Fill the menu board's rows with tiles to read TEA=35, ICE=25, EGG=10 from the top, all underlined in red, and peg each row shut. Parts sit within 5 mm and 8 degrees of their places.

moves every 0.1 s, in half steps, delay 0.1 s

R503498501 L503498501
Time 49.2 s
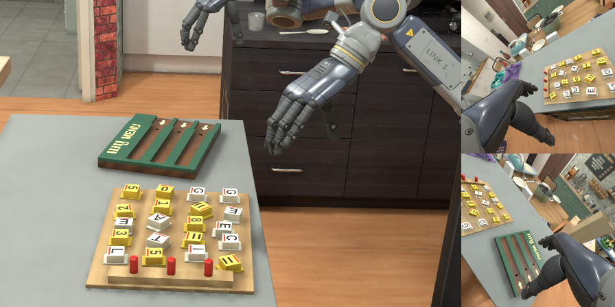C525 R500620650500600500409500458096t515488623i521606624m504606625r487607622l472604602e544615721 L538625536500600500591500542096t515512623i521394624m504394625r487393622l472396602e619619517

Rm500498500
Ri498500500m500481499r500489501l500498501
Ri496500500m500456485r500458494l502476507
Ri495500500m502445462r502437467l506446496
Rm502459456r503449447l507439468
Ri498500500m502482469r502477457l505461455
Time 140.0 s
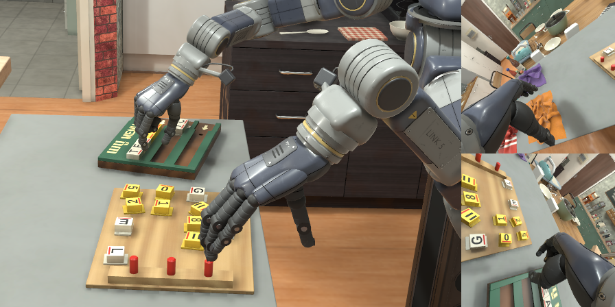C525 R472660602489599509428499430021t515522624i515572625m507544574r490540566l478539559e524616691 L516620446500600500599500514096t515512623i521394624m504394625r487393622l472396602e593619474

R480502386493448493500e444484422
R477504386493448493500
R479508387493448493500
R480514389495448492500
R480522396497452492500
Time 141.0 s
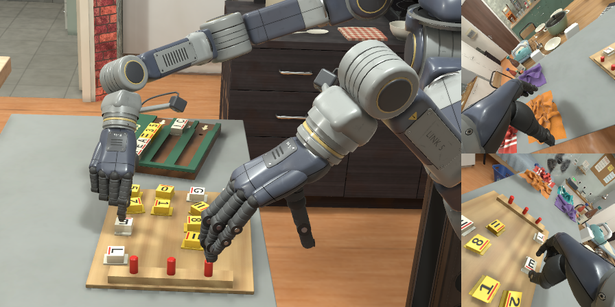C525 R463669550501600498498498400021t515522624i515572625m507544574r490540566l478539559e506614640 L517620446500600500599500514096t515512623i521394624m504394625r487393622l472396602e593619474

hold
hold
hold
R501508502
R501516502499500503500
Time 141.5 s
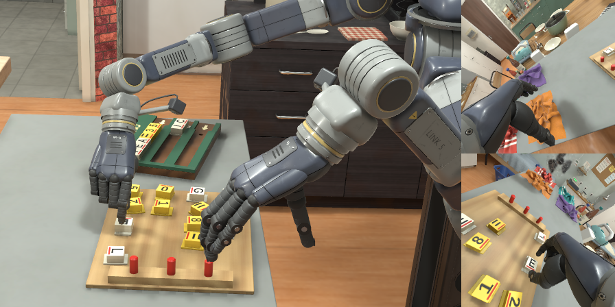C525 R463670550501600498499498400021t515522624i515572625m507544574r490540566l478539559e507614639 L517620446500600500599500514096t515512623i521394624m504394625r487393622l472396602e593619474

R502518503
R501516504t500504500i500496500e501500497
R501512504i500495500
R501504502t500504500i500495500
R503500501t500503500i500495500
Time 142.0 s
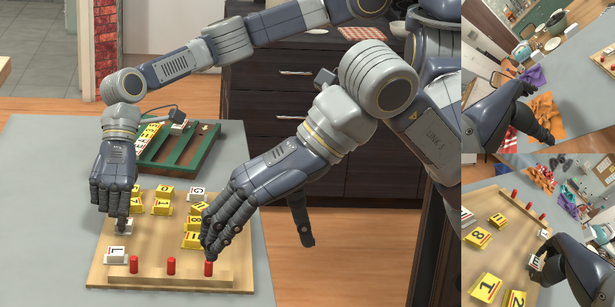C525 R463675550500600498499498400016t515525624i515568625m507544574r490540566l478539559e507616639 L517620446500600500599500514096t515512623i521394624m504394625r487393622l472396602e593619474

Rt500503500
Rt500501500i500498499
Rt501506499i501493498m500500499r500500499l500500499
R502496503t501512497i502488496m500500497r500500497l501500497
R502478503t501514496i502487496
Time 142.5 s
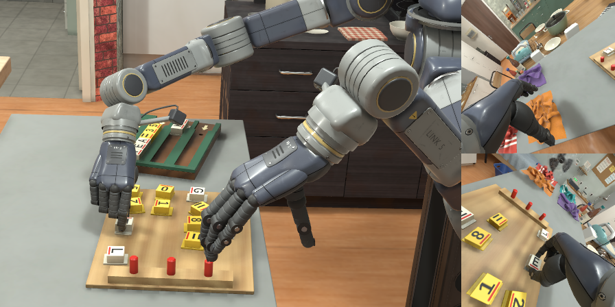C525 R463675550499600498499498400013t515526624i515565625m507544573r490540565l478539559e507616638 L517620446500600500599500514096t515512623i521394624m504394625r487393622l472396602e593619474

R502456506500502500500t501514496i502487496m500500497r500500497
R504440514500506500500m500500497r500500497l501500498
R508436531500512500500m500500497l500500498
R511452560500522500500m500500497r499500497l500500498
R517474587500534500500m500500497r499500497l500500498e508496603
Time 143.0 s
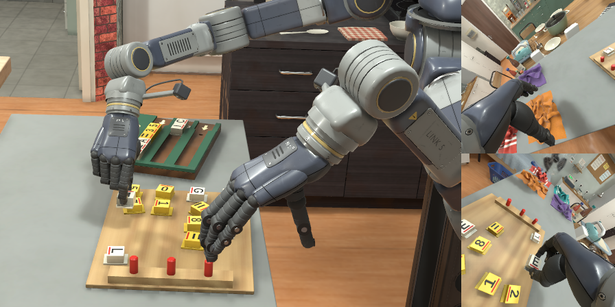C525 R464661555499600498492498400012t515527624i516565625m507544568r491540561l479539555e505612645 L517620446500600500599500514096t515512623i521394624m504394625r487393622l472396602e593619474

R521486606499542498500e520496618
R525488618499546498500m500500497r500501498l500501498e534498621
R527490621501548497500
R527492621502550499500
R524494621502550499500m500501498r500501499l500501499e563506595
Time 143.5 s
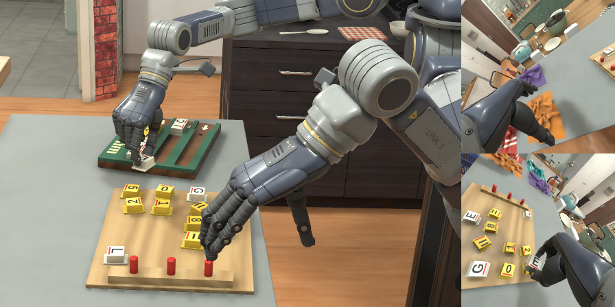C525 R469658586499600498451498413012t515527624i516565625m507544564r490541557l478540552e513612678 L517620446500600500599500514096t515512623i521394624m504394625r487393622l472396602e593619474

R522496622500550500500e569504586
R524498623500550500500
R524498623501550497500r500501499l500501499
R524500623501550497500
R524504623502550499500e588510550
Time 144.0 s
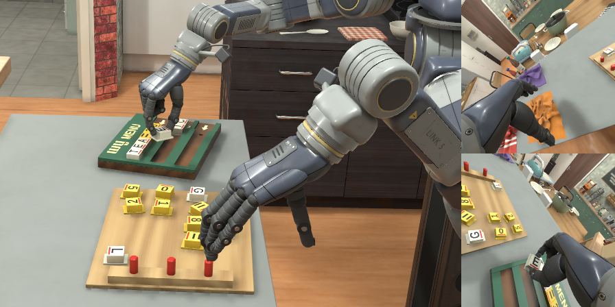C525 R475657619498600498416497446012t515527624i516565625m507545562r490542556l478542551e534615701 L517620446500600500599500514096t515512623i521394624m504394625r487393622l472396602e593619474

R524506623502550499500e590506542
R522506624502550499500e590510532
R524508623502548499500e589512523
R522512622502548499500e585510516
R520518611500546500500e577512507
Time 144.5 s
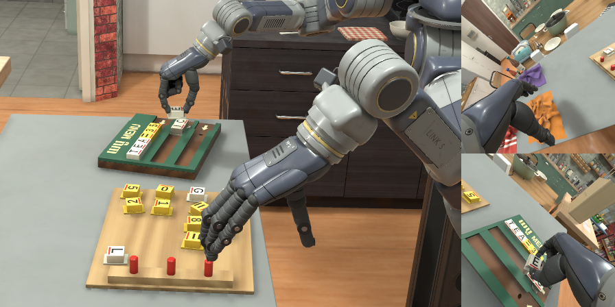C525 R481659654498600500400498490012t515527624i516565625m507545562r490542556l478542551e560618712 L517620446500600500599500514096t515512623i521394624m504394625r487393622l472396602e593619474

R519526598500540500500
R516534571501528497500
R510538544502518499500
R504532521
R502522506500502500500
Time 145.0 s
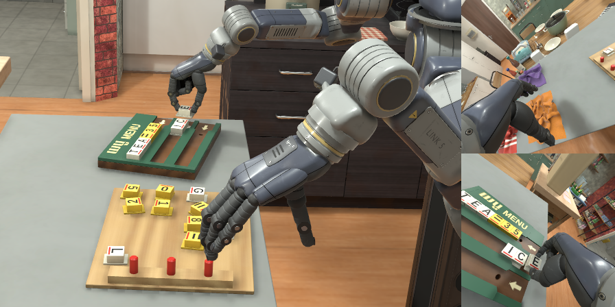C525 R484668674498600500402498519012t515527624i516565625m507545562r490542556l478542551e577623712 L517620446500600500599500514096t515512623i521394624m504394625r487393622l472396602e593619474

R501510502
hold
hold
hold
R500502500
R500506500502502499500
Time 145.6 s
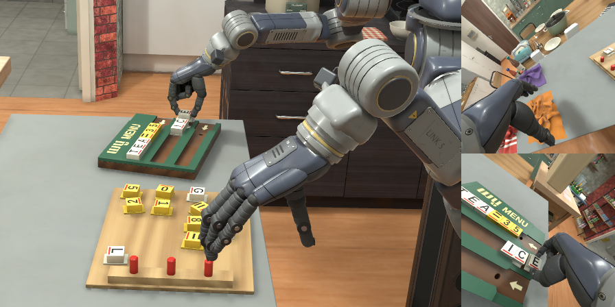C525 R484670674498600500402498519012t515527624i516565625m507545562r490542556l478542551e578625711 L517620446500600500599500514096t515512623i521394624m504394625r487393622l472396602e593619474

R500508500
R502508499
R502506496
R504504495t502514497i501488497r499501500
R502502489
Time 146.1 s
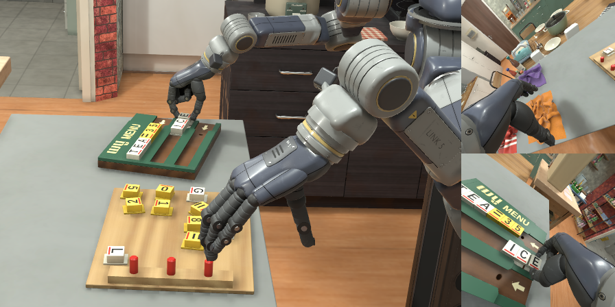C525 R484672673499600501402499520012t515527624i516565625m507545562r490542556l478542551e577626711 L517620446500600500599500514096t515512623i521394624m504394625r487393622l472396602e593619474

R501500483
R496500476
R495500474t502512497i502486496
R496500479
R496500483t501509497i502489497e484500498
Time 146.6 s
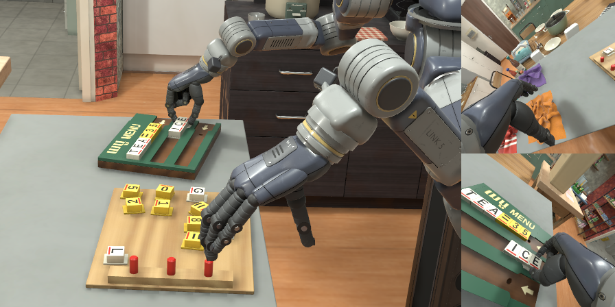C525 R483672668499600501402499520012t516528624i515566625m507545562r489543556l478542550e574628709 L517620446500600500599500514096t515512623i521394624m504394625r487393622l472396602e593619474

R498498489t500503499i500496499
R499498496t500499500i500501500
R501500497t500499500i500503500
Rt500498500i500504500
Rt500497500i500504500
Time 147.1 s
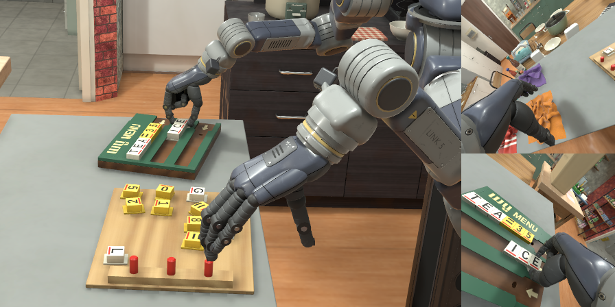C525 R482672665499600501402499520015t515526624i515568625m507545562r489543556l478542550e571628709 L517620446500600500599500514096t515512623i521394624m504394625r487393622l472396602e593619474

Rt500497500i500503500
Rm500499504r500499502l500499501
Ri500501500m500498507r500498506l501498505
R503492501t500499500m499499508r500499504l501499504
R503480501m499500506r501497504l501499505
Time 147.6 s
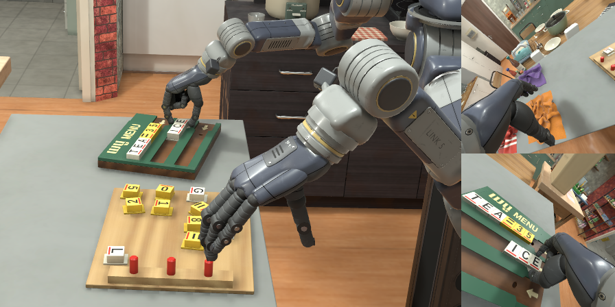C525 R482672665499600501402499520019t515523624i515571625m507543568r490541560l478540553e571628709 L517620446500600500599500514096t515512623i521394624m504394625r487393622l472396602e593619474

R503466491501502502500m500500505r501498504l500500503
R505458475500504500500m500500502l500500503
R509462451500510500500m500500502r500500502l500500502
R513476425500514500500r500501502l501499502e427514476
R514486405500516500500e406520459
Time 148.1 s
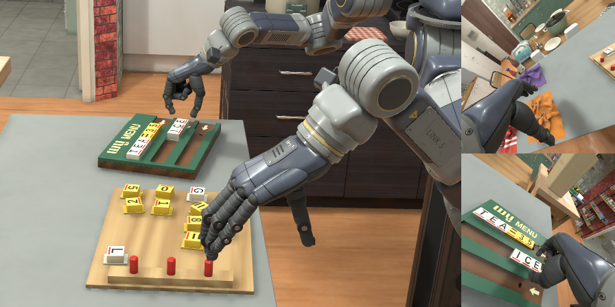C525 R484663657498600501403498526020t515522624i515572625m506543573r490539564l478540558e565628708 L517620446500600500599500514096t515512623i521394624m504394625r487393622l472396602e593619474

R516490394500520500500e394528438
R517492388500522500500e390528417
R518494385500520500500e395524402
R518496397500518500500e411518401
R514498416500516500500e432506415
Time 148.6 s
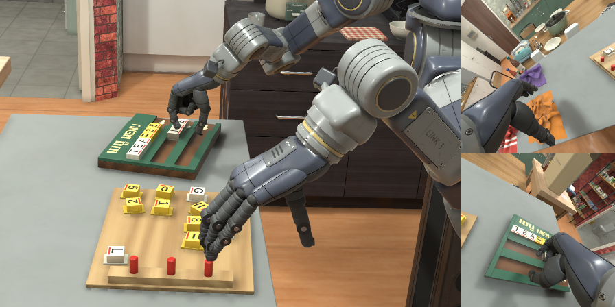C525 R488661627499600501410498543020t515522624i515572625m506543574r491540566l479539559e537635689 L516620446500600500599500514096t515512623i521394624m504394625r487393622l472396602e593619474

R512500427500512500500e421460442
R512500427500512500500e397408448
R514500412500516500500e391386418
R516502394500520500500e412400381
R518504385497520499500e444428367
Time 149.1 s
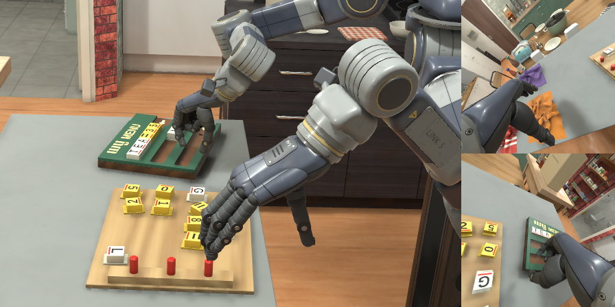C525 R492661603499600502417498556020t515522624i515572625m506543574r491540566l479539559e512620667 L516620446500600500599500514096t515512623i521394624m504394625r487393622l472396602e593619474

R519506387497520499500e473456367
R520512391497520499500e492466371
R519520401497518499500e505468380
R514526424500514500500e510466402
R510526446500510500500e513476429
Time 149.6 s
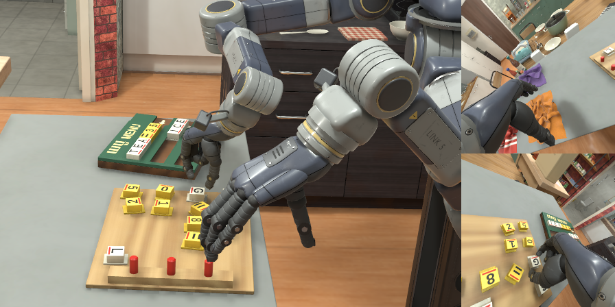C525 R497665573499600502429498571020t515522624i515572625m506543574r491540566l479539559e505606631 L517620446500600500599500514096t515512623i521394624m504394625r487393622l472396602e593619474

R505520471e511494462
R502514492e505500485
R501506502498500501500
hold
hold
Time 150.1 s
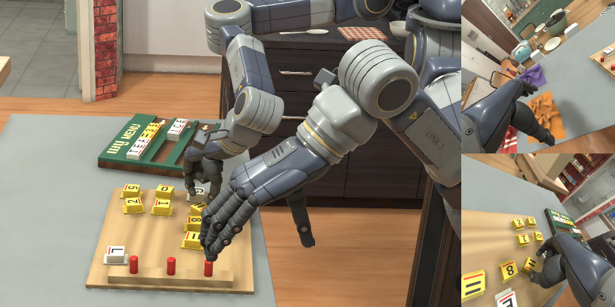C525 R497670567499600502432498573020t515522624i515572625m506543574r491540566l479539559e507603621 L516620446500600500599500514096t515512623i521394624m504394625r487393622l472396602e593619474

R503508501
R504518499
R504522502
R504518502t500503500i500496500
R501510502t500504500i500495500
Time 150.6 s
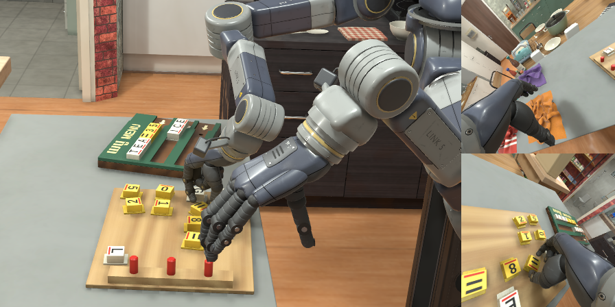C525 R498673567499600502432498573020t515522624i515572625m506543574r491540566l479539559e508605621 L517620446500600500599500514096t515512623i521394624m504394625r487393622l472396602e593619474

R501506502
R502502503497500499500t500503500i500495500
Rt500503500i500496500
Rt500503500i500499500
Ri500496499
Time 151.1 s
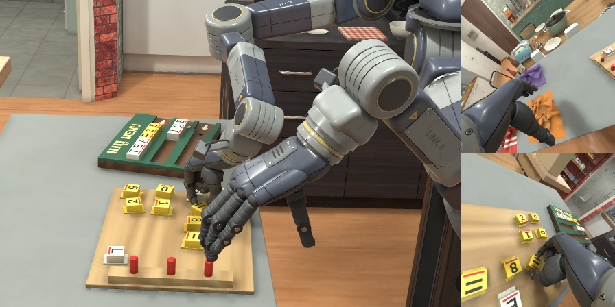C525 R498675567499600501432499573013t515526624i515567626m506543574r491540566l479539559e508606621 L517620446500600500599500514096t515512623i521394624m504394625r487393622l472396602e593619474

R501496502t501509498i502490497m500500498r499500498l500500498
R501478502t501513497i502485496m500500497r500500497
R502458503t501513496m500500497l501500497e494476499
R500442514t501514496m500500497r500500497e487448509
R498436530500496500500m500500497r500500497l501501498e481426522
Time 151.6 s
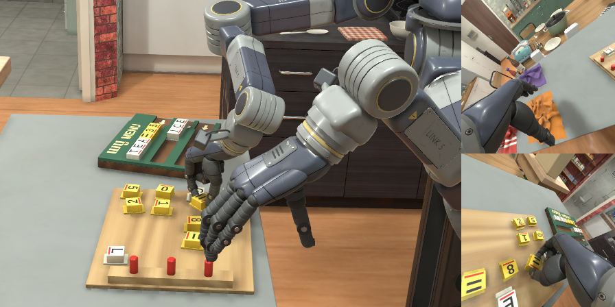C525 R498668567499600501432499573011t515527624i515565625m506543571r491540563l479539557e507603622 L516620446500600500599500514096t515512623i521394624m504394625r487393622l472396602e593619474

R495452558500490500500i502486496m500500497l500500498e479416545
R493474584502486499500m500500497r500500497l500500498e480430571 Le498500501
R490486605502484499500e484454596
R488490616500482500500m500500497r500501497l500501498e493466613
R487492619500480500500e504468622
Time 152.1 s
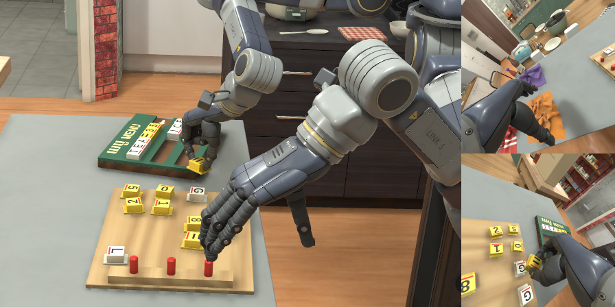C525 R495659588499600501424499564011t515527624i515565625m506543566r491540559l479540554e502585638 L516620446500600500599500514096t515512623i521394624m504394625r487393622l472396602e593619474

R488492620502480499500e517468628
R488494620500480500500m500501498r499501499l500501498e532466625
R490496619500480500500e547476634
R488498620501480502500e563476633
R488500620501482502500m500501499r500501499e578466623
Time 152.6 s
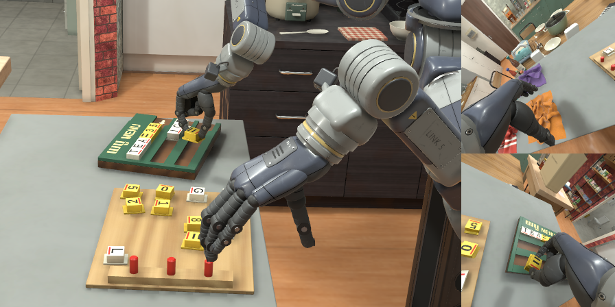C525 R491658621499600501412499548012t515527624i515565625m506544563r490541557l478541551e508576675 L517620446500600500599500514096t515512623i521394624m504394625r487393622l472396602e593619474

R488502620500482500500e598482624
R488504620500480500500e620510625
R489506622500480500500e632508607
R488508620501482502500e626486575
R489516610501482502500e605480546
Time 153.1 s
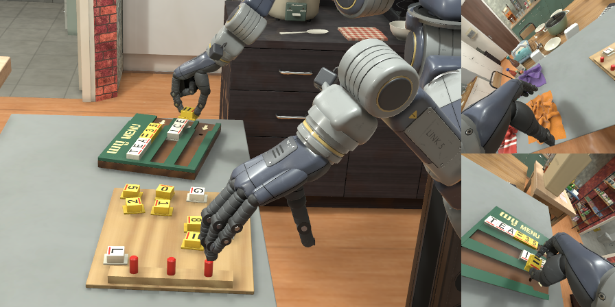C525 R487659654499600501405499531012t515527624i515565625m506545562r490542556l478541551e537573708 L517620446500600500599500514096t515512623i521394624m504394625r487393622l472396602e593619474

R489526596500484500500e575486527
R493534569500488500500
R496536545
R500530522500498500500
R502520506
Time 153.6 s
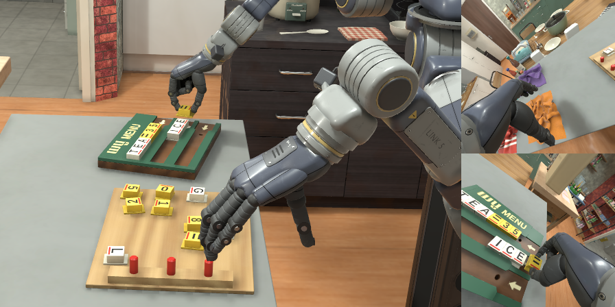C525 R485668674499600501402499520012t515527624i515565625m506545562r490542556l478541551e556572716 L516620446500600500599500514096t515512623i521394624m504394625r487393622l472396602e593619474

R502510499
R503502501501500502500
hold
hold
hold
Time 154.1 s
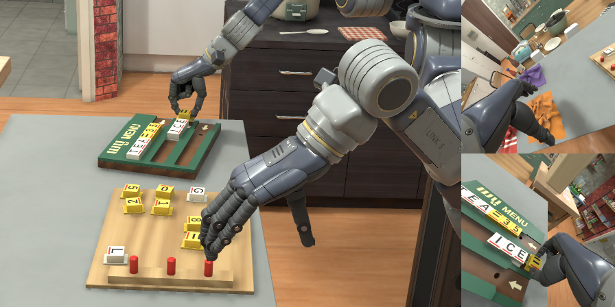C525 R485670674498600501402498519012t515527624i515565625m506545562r490542556l478541551e556575717 L517620446500600500599500514096t515512623i521394624m504394625r487393622l472396602e593619474

R500500500
R499502498498500501500
R498506497
R497508499497500499500
R500508500
R502506499
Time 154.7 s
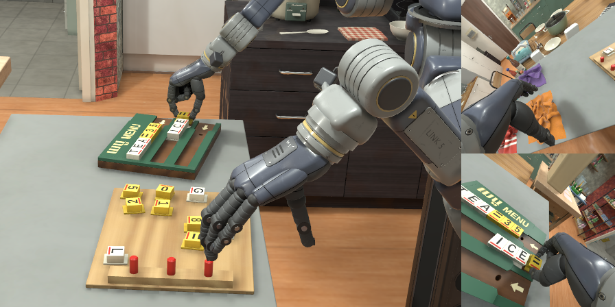C525 R484671674498600500402498519012t515527624i515565625m506545562r490542556l478541551e556577717 L517620446500600500599500514096t515512623i521394624m504394625r487393622l472396602e593619474

R502506496
R503506491
R501506483
R497504478
R495500477e476504492
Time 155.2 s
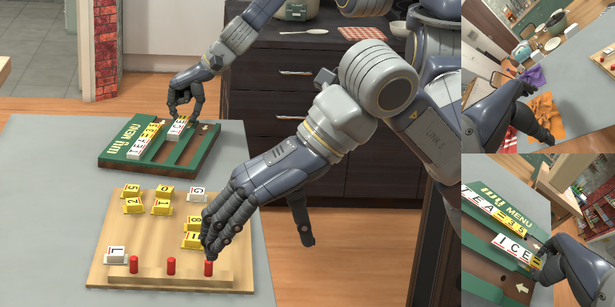C525 R484672671498600500402498519012t515527624i515565625m506545562r490542556l478541551e554579717 L516620446500600500599500514096t515512623i521394624m504394625r487393622l472396602e593619474

R495500474
R497498481
R497500485t501507499i501493499
R499500491t499500500i500499500
R499498496t500499500i500501500
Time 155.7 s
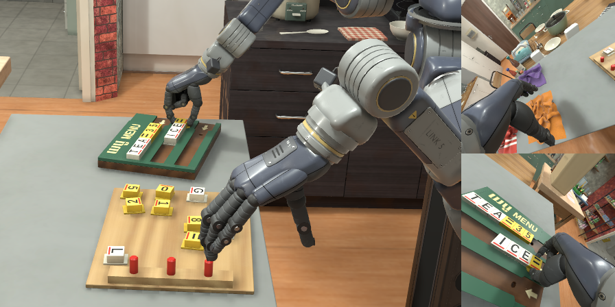C525 R482672665498600500402499519013t515526624i515565625m506545562r490542556l478541551e550581716 L517620446500600500599500514096t515512623i521394624m504394625r487393622l472396602e593619474

Rt500498500i500503500
Rt500497500i500504500
Rt500497500
hold
R503500501i500502500m500499505r500498503l500498502
R503492501m500499506r500498506l500498505
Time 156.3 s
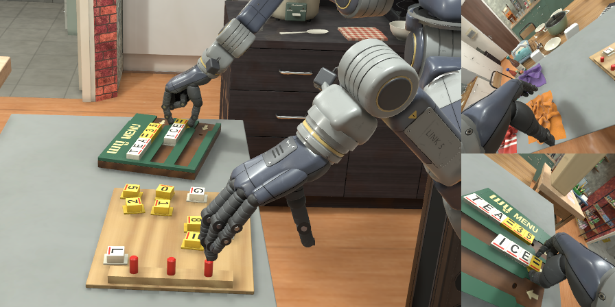C525 R482672665498600500402498519020t514522624i515570626m506545562r490542556l478541551e549581715 L517620446500600500599500514096t515512623i521394624m504394625r487393622l472396602e593619474

R503480501t501500500m500500506r500500505l500499504
R499468491500498500500i500501500m500500506r500500503l500500503
R497458473500496500500m500500502r500500502e482462488
R493462452500494500500m500500502r500500502l500500502e461468478
R488474427500490500500m500500502r500500502
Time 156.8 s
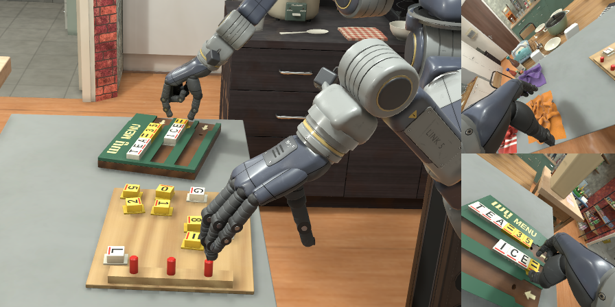C525 R482666662498600500402498518020t515522624i515572626m507544571r490540562l478540556e548575714 L517620446500600500599500514096t515512623i521394624m504394625r487393622l472396602e593619474

R483486406500488500500r500500502l501500502
R481490395500488500500m500500502r500500502e417518449
R481492391500486500500m500500502r500500502l501500502e416514441
R481494391500486500500e419516436
R482496389498486501500e425518425
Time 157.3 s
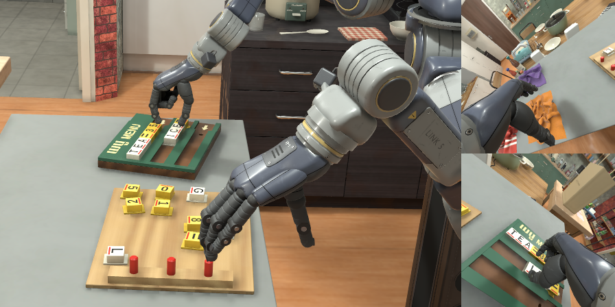C525 R477661636499600500400499507020t515522624i515572626m507544573r490541565l479539558e528577702 L516620446500600500599500514096t515512623i521394624m504394625r487393622l472396602e593619474

R482498389498486501500e431518421
R481498391500486500500e438520416
R481500391500486500500e446520418
R481502391498486501500e454520415
R482504392498486501500e461516411
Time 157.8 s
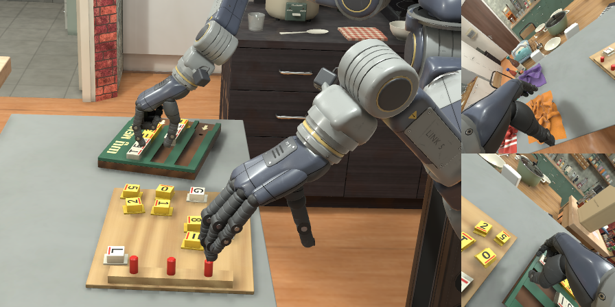C525 R471661605499600500400499493020t515522624i515572626m507544574r490541566l479539559e510582680 L517620446500600500599500514096t515512623i521394624m504394625r487393622l472396602e593619474

R481508395498486501500e468516411
R482516397500486500500e475526411
R484522410500488500500e481528417
R488526431498492501500
R493524457498494501500
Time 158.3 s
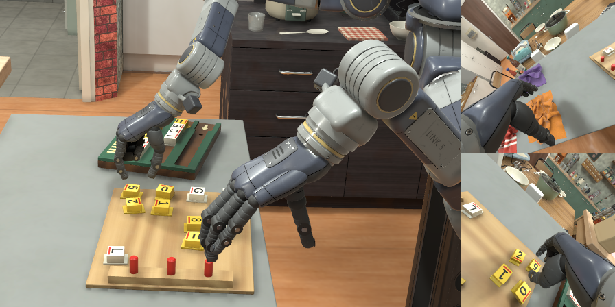C525 R466665576500600500402500480020t515522624i515572626m507544574r490541566l479540559e502587655 L517620446500600500599500514096t515512623i521394624m504394625r487393622l472396602e593619474

R497518481
R499510496
hold
hold
hold
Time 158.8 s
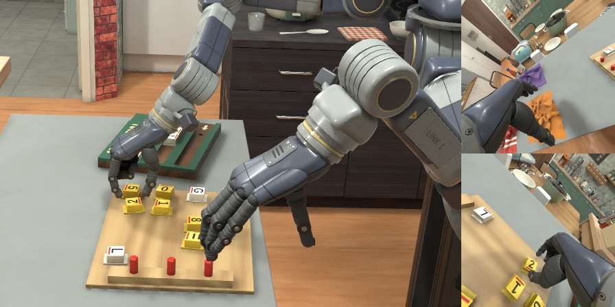C525 R465670569499600499402499478020t515522624i515572626m507544574r490541566l479540559e502591649 L517620446500600500599500514096t515512623i521394624m504394625r487393622l472396602e593619474

R504508502499500503500
R508518502
R508520502
R504516502t500504500i500495500
R502510503t500505500i500494500
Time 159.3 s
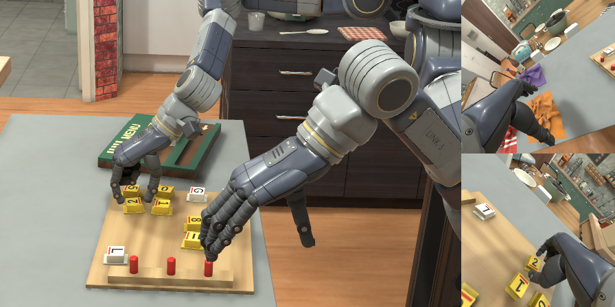C525 R466673569498600499403498478020t515522624i515572626m507544574r490541566l479540559e502594649 L517620446500600500599500514096t515512623i521394624m504394625r487393622l472396602e593619474

R499506503i500494500
R499502503t500504500i500495500
Rt500501500i500497499
Rt500506499i501492498m500500499r500500499l500500499
Rt501512497i502487496m500500497r500500497l500500497
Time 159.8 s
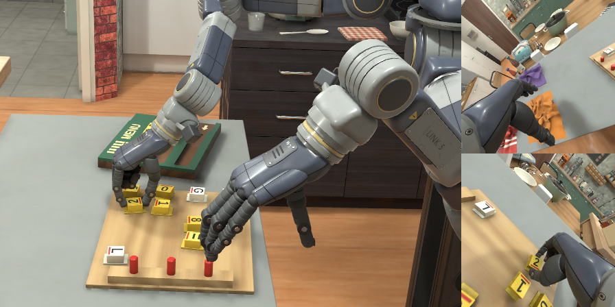C525 R466675569498600499403498478014t515526625i515566626m507544574r490541566l479540559e502595649 L517620446500600500599500514096t515512623i521394624m504394625r487393622l472396602e593619474

R501496502t501514496i502486496e499494496
R502478503t501515496i502486496m500500497r500500497e499484498
R502456503m500500497r500500497l501501498e499472506
R498442516m500500497l501501498e498462516
R495438532500502500500m500500497r500500497l501501498e501462528
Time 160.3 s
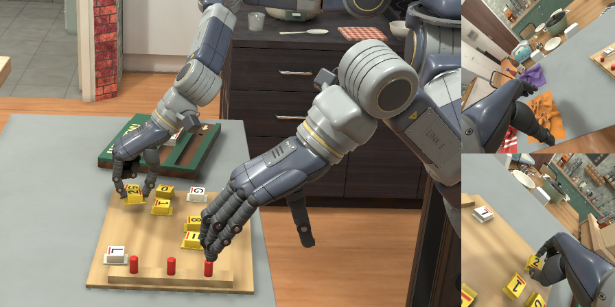C525 R466668569498600499403498478012t515527624i515565625m507544570r490540562l479540555e502591650 L517620446500600500599500514096t515512623i521394624m504394625r487393622l472396602e593619474

R489452560500506500500m500500497r500500497l500500498
R485472586500510500500
R488486609500512500500m500500497r500501497l500500498e519484581
R490490619500512500500e527480585
R495492623500512500500m500500497l500501498e535480587
